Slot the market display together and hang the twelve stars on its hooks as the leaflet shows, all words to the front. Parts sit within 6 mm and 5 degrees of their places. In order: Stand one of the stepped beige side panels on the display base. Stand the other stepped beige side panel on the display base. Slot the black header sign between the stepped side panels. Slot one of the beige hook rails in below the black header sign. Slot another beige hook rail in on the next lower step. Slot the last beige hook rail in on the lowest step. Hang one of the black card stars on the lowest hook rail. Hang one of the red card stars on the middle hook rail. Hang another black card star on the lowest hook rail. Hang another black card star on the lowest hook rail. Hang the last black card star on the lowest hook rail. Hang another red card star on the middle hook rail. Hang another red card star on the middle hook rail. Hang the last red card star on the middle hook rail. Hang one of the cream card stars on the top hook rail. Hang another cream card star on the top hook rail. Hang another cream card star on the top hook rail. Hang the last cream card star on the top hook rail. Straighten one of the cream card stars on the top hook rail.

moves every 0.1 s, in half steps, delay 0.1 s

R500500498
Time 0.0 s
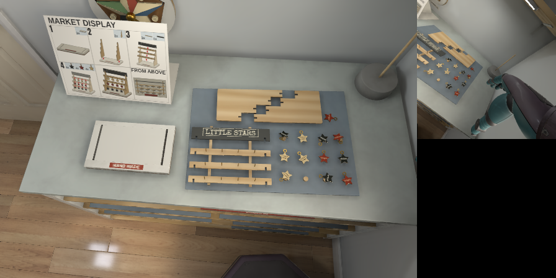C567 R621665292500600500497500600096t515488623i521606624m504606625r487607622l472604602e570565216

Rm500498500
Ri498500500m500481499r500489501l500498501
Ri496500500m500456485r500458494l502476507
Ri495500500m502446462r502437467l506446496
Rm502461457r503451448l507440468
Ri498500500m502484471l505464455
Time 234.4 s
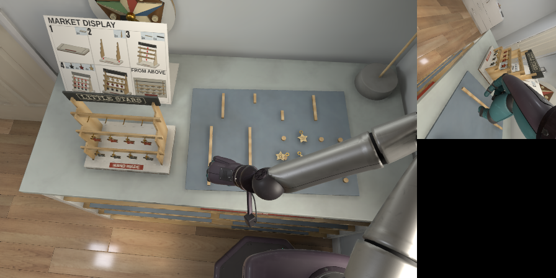C567 R506716315503593536401498513014t515526624i515567625m506544574r490540566l478539559e603614303

R655516559443504509500
R655516569445504511500
R656518573445504509500
R654528573445504509500
R646540565448502506500
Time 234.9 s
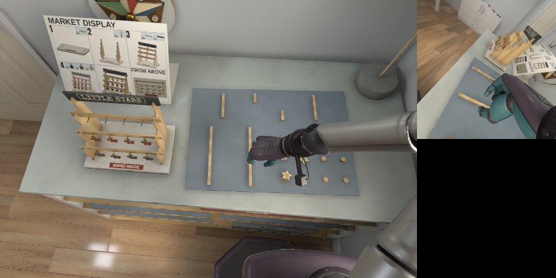C567 R536720325496600497402497517015t515526624i515567625m507544574r490540566l478539559e602595296

R612558548460502505500
R575566530474500502500
R538562512
R515548503
R504530499
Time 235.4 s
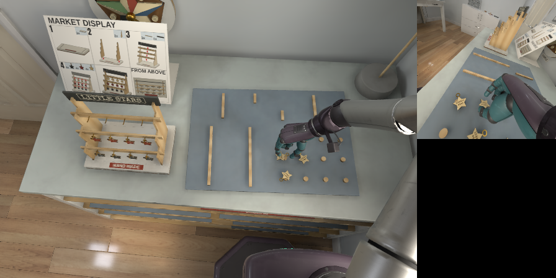C567 R558731334493595471402498519015t515526624i515567625m507544574r490540566l478539559e599607303

R500518498500500500500
hold
hold
hold
hold
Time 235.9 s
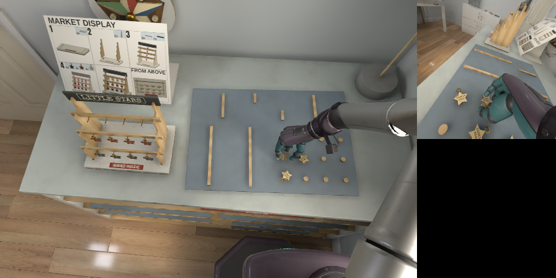C567 R558735334493595470402498519015t515526624i515567625m507544574r490540566l478539559e599611305

hold
hold
R498500498
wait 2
R500494498
R500486498
R500474498e491478498
R500466498
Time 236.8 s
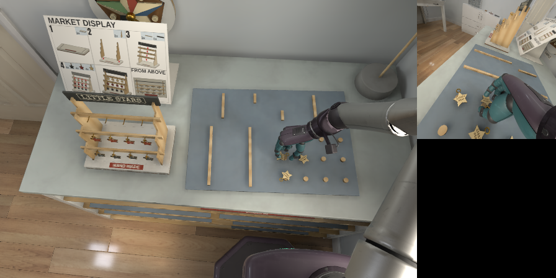C567 R558735334493595470402498519015t515526624i515567625m507544574r490540566l478539559e599611305

R500468500
R502474498
hold
hold
hold
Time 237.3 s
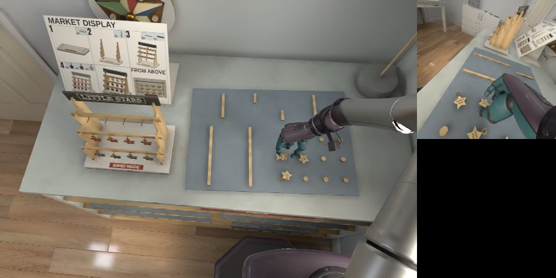C567 R558729334493595470402498519015t515526624i515567625m507544574r490540566l478539559e598606304

hold
Rt500499501i500502501
Rt500491502i500511502
Rt500478502i500525502
Rt500469499i500531498
Rt500472497i500525496
hold
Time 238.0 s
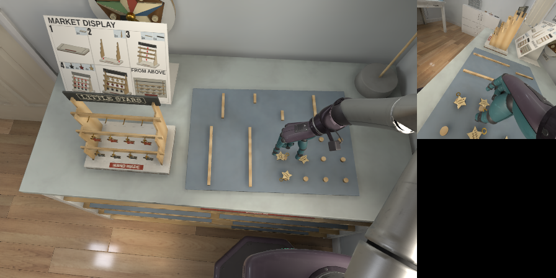C567 R558729334493595470402498519048t515505626i515592627m506544574r490540566l478539559e598606303

hold
hold
hold
R500498498500504498500t500515501i500489502
R500498498502510498500t500516501
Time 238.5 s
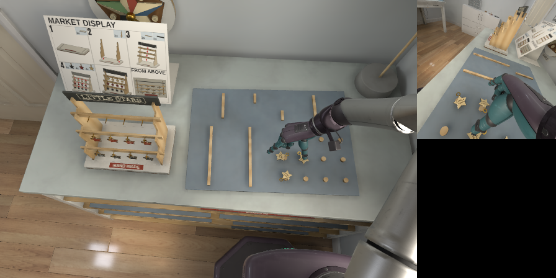C567 R558729334493595470402498519071t515489623i515605624m506544574r490540566l478539559e598606303

R498496498503520495500t500513497i500487498
R498496498505528493500t500509492i500489492
R496496499506538490500t501511484i501487485
R494496499508548488500t501509486i502489485
R492494500509560486500t501511491i502490491
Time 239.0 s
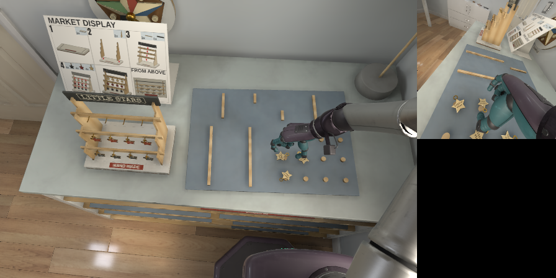C567 R557729334492596473406502535034t516513612i515580614m506544574r490540566l478539559e600603301

R490494500509570484500t501511497i501490497
R489494498510576481500t501509499i500495500
R491494498510578479500t500502499i500495500
R491494496510578479500
R491496496510578479500
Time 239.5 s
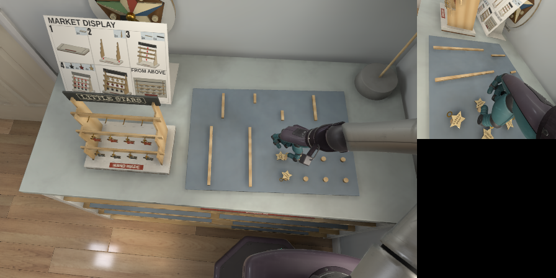C567 R555728335493598484436508576017t517524606i517569608m506544574r490540566l478539559e609599293

R491502498510578479500t500502500
R492514502510574481500t500499500i500498499m500500499e563632471
R493534504509560484500t500501500i500496499m500500497r500500498l501501498e534628494
R495554503508542488500i500499500m500499500r499500500l501500500
R496558501t500503499i500498499m500500499r500500499l500500499
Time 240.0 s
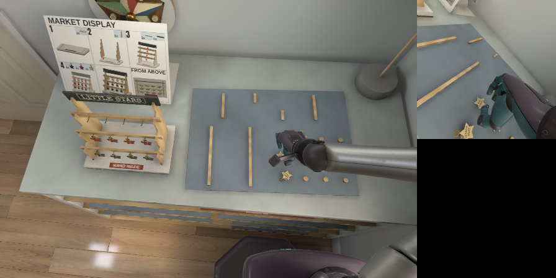C567 R554731335499600491482509598015t517524606i517565607m507544572r490540565l479539558e625620284

R498548498t501502500i500502500m500500502r500500501l500500502
R498530498
R500516500
hold
R500502498
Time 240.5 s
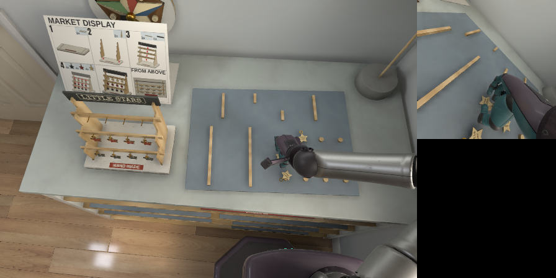C567 R553739336501600492488508599014t518527606i518567607m507544574r490540566l479539560e625632286

hold
hold
R502504498500502498500
R502508500497502497500
R502514500497502497500
R500516500497502497500
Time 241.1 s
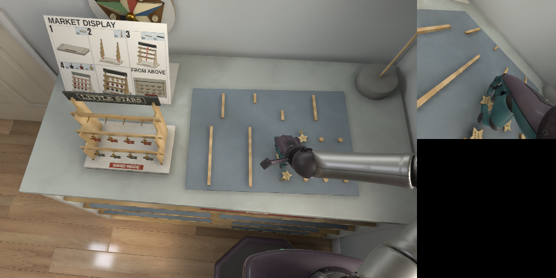C567 R554740335502600492489509599014t518527606i518567607m507544575r490540566l479539560e624632287

R500516498
R500512498
R500508498
R500506498e502512498
hold
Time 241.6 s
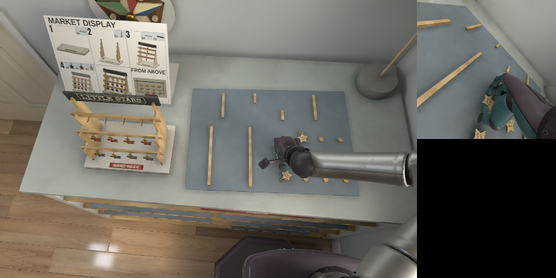C567 R554743336503600491490510599014t518527606i518567607m507544575r490540566l479539560e623634288

hold
hold
Rt500505500i500496500
hold
Ri501496500
Rt500502500i501496500
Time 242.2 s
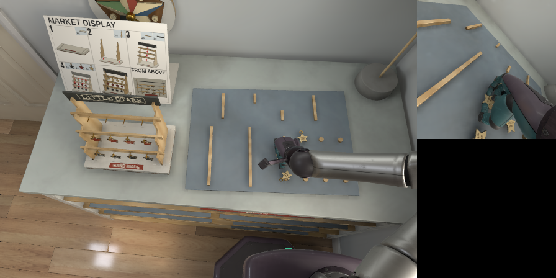C567 R554743336503600491490510599009t518530606i518564607m507544575r490540566l479539560e623635288

Rt500497500i500499500
Rt500500499i500498499m500500498r500500499l500500499
R500498498t500502498i500498498m500500497r500500497l501500497
R500494498t500504499i500496499m500500497
R500490498m500500497r500500497l501500497
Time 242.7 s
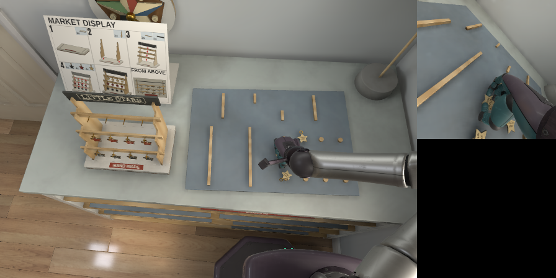C567 R554743336503600491490510599008t518530606i518562607m507544573r490540565l479539559e623635288

R500482498t500503499m500500497r500500497
R500476498t500504498i501495498m500500497r500500497l500500498
R500476498m500500497r500500497l500500498
R502482498
Rm500500497r500501498l500501498
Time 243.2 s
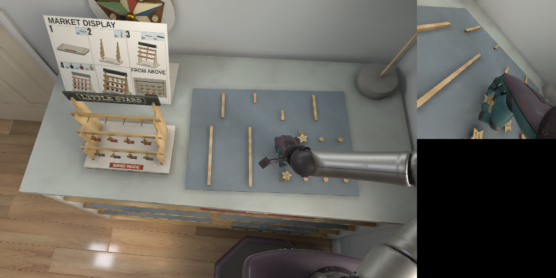C567 R554740336503600491490510599008t518530607i518562608m507544568r490540560l479539555e623632288

R500494498
hold
Rm500501499r499501499l500501499
hold
hold
R500494498
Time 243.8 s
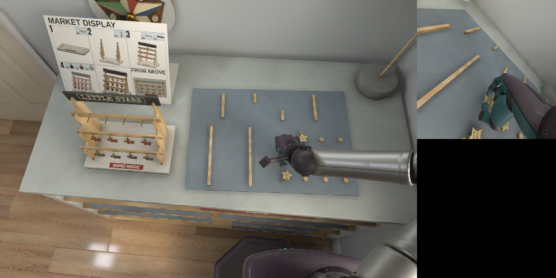C567 R554739336503600491490510599008t518530607i518562608m507545564r490542557l478541552e623630288

R500488498
R500474498e503482495
R495458495502498500500e501470496
R473440490507492496500e493466504
R445430482512486491500e478466521
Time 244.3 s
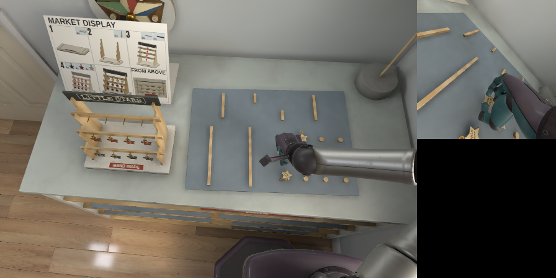C567 R553734335503600491489509599008t518530607i518562608m507545564r490542557l478541552e623628287

R405432469521478483500e452484552
R374440459528470477500e422506579
R351448450531464472500e388526602
R342454448535462472500e357532611
R340456446535460472500e334530608
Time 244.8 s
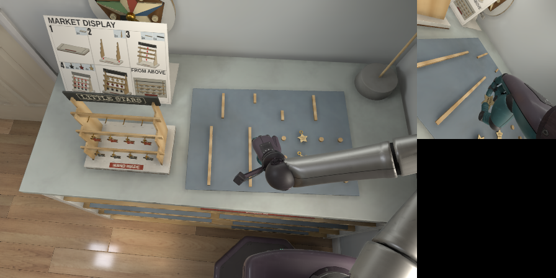C567 R532722329517598509472496596008t518530607i518562608m507545564r490542557l478541552e613626298

R338458449536460471500e309526599
R337460453536460471500e295520582
R339462459536460471500e290512560
R339464467536460471500e293506537
R338466476536458471500e300496515
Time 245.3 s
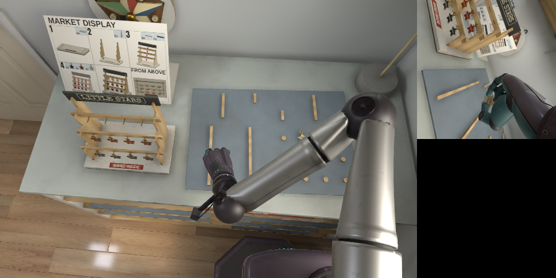C567 R500713321529587539444482581008t518530607i518562608m507545564r490542557l478541552e575630317

R337468486538458469500e313488500
R337470496538458469500e330484486
R338472508538458471500e346480474
R340474518538458471500e363478466
R343476530538456471500e380476462
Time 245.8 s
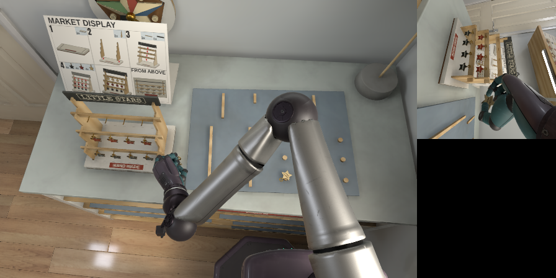C567 R466707321530566569419479555008t518530607i518562608m507545564r490542557l478541552e537629317

R346478537538456471500e396480460
R348480545538456471500e406484458
R350482551536456471500e414488456
R351484559536458471500e425496458
R361486565535460472500e436504461
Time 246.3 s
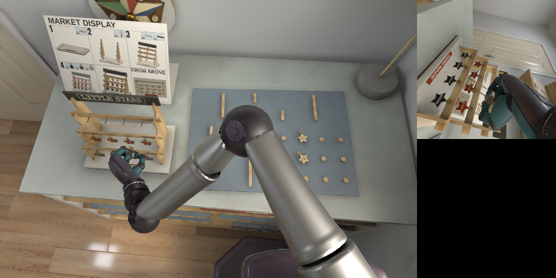C567 R434702330517539590404488524008t518530607i518562608m507545564r490542557l478541552e515625308

R393496572528466477500
R431506573519476485500
R468512565510486491500
R491512551
R501508533
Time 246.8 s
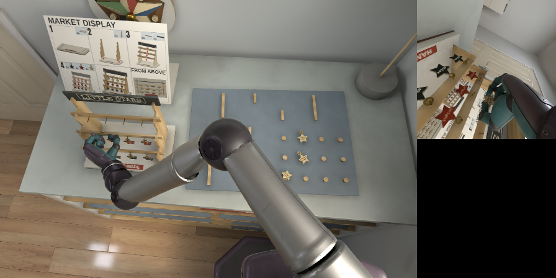C567 R415701344504522597400499505008t518530607i518562608m507545564r490542557l478541552e505627302

R504506518
hold
hold
hold
R504498499
hold
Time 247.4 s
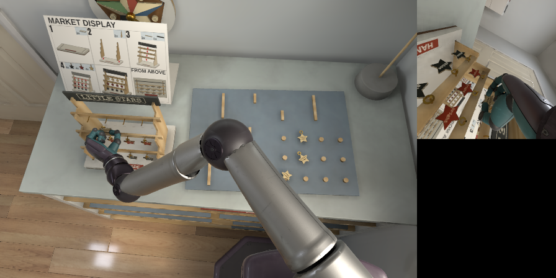C567 R415702348504522597400499504008t518530607i518562608m507545564r490542557l478541552e506628303

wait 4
R503496497
hold
hold
hold
R506498507492498500500
R507500513483498498500
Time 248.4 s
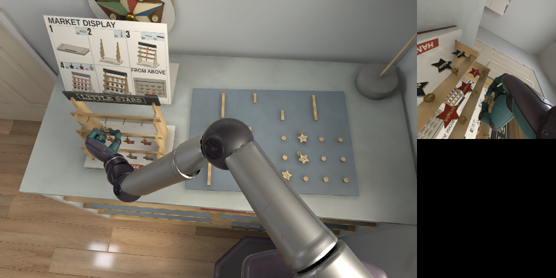C567 R415702348504523597400499504008t518530607i518562608m507545564r490542557l478541552e506628303

R507502521483498498500
R504502519
R504504519e512510508
R504504516498500500500e510512506
R505504511e503512503
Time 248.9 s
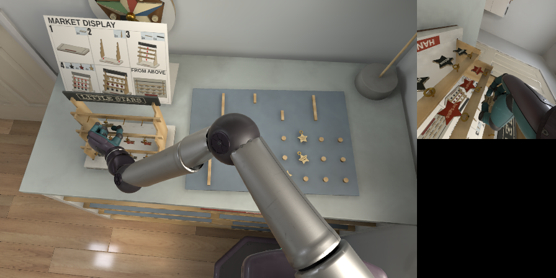C567 R416704352503530595400500503008t518530607i518562608m507545564r490542557l478541552e509626305

R501502506
R502500502
R502500500
hold
hold
R502498498500508498500
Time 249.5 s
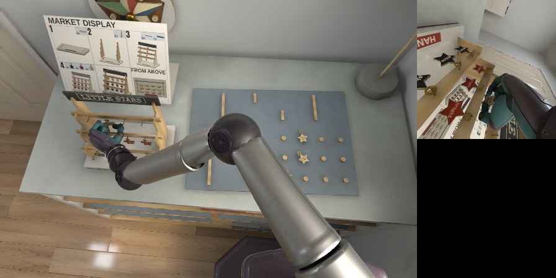C567 R416704353503531595400500503008t518530607i518562608m507545564r490542557l478541552e510627305

R500500498497516497500
R497500497495522495500
R497500497495524495500
hold
R502498498500510498500
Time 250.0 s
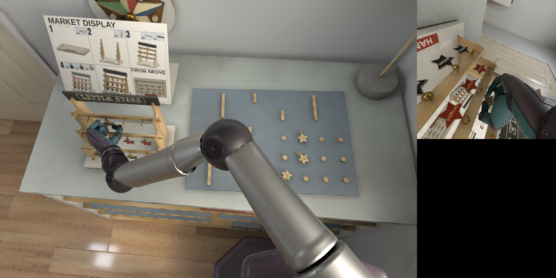C567 R416705353515533593401503515008t518530607i518562608m507545564r490542557l478541552e506628303

hold
hold
hold
Rt500502499i501497499
Rt499500500i500499500
Rt500498500i500502500
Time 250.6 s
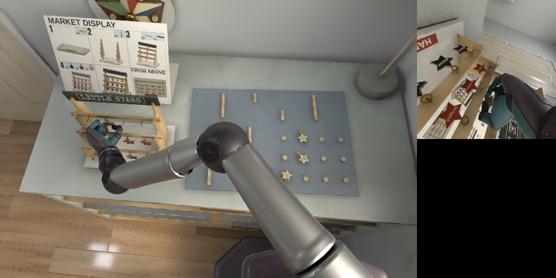C567 R416705353518533593402504517008t518530607i518562608m507545564r490542557l478541552e504629302

Rt500495501i499505500
Rt500496500m500500502r500500501l500500501
Rm500499505r500498503
Rt500500499m500499507r500499506l501497503
Rl501498504
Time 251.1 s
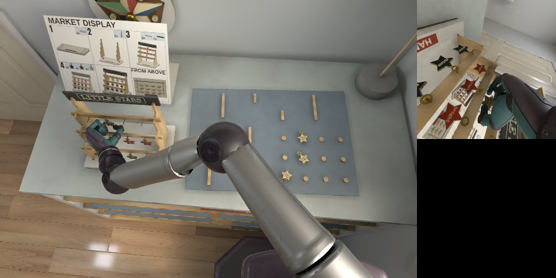C567 R416705353518533593402504517015t517526607i517567608m507544567r490541559l478541553e504629302

R503498495m500500504r500500504
R502498491m500500503l500500502
R500498482r500500502l500500502
R499494467
R495490452l501500502
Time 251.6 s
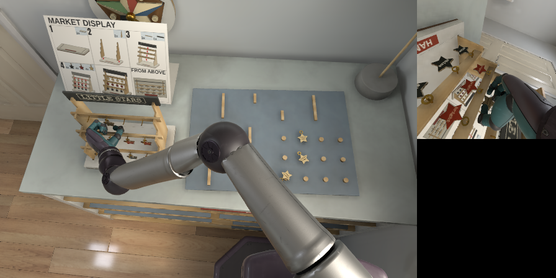C567 R416705352518533593402504517014t517526606i517567608m507544574r490540565l478539558e504629302

R493484442r500500501e488494491
R491482443l500500501
R494484456
R498488472
hold
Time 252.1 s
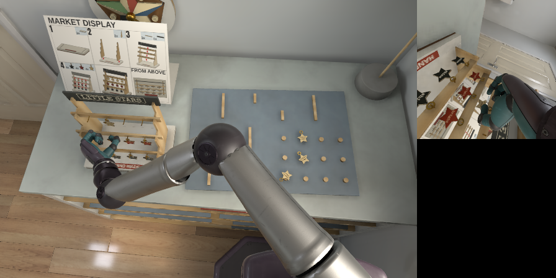C567 R414703343517533593402503517014t517526606i517567608m507544574r490540566l478539560e502627300

hold
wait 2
Rt500499501i500502502
Rt500494509i498509510
Rt500481516i497523516
Rt499470515i498530512
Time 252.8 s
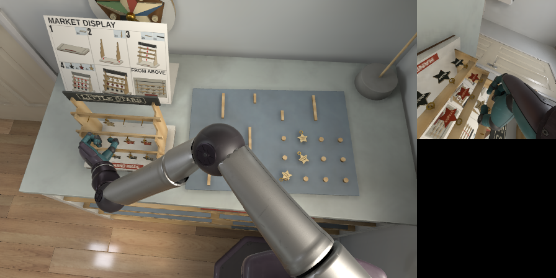C567 R414702341518533593402504517018t517524609i516571613m507544574r490540566l478539560e502626300

Rt500470507i500523505
Rt498481500i501513499
Ri501506499
hold
hold
